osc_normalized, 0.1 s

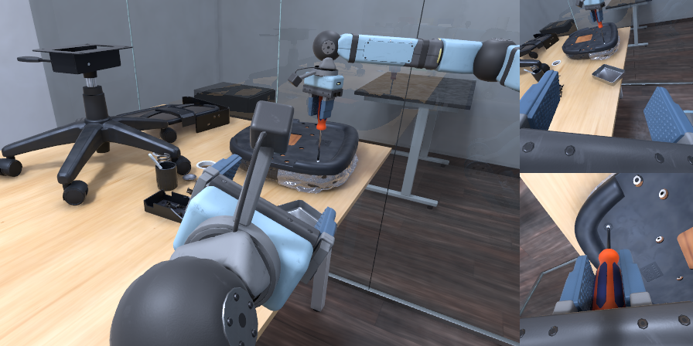R 683 -474 229, 2 2 -100, 96 -27 1, 29. L 479 182 320, 21 -97 -7, -91 -17 -38, 94. Camera 338 455 492, 45 -79 -42, -86 -50 2

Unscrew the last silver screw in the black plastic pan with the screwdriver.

[-0.004, 0.000, 0.000, 0.000, -0.002, 0.082, 0.58, 0.000, 0.000, 0.000, 0.000, 0.000, 0.000, -1.00]
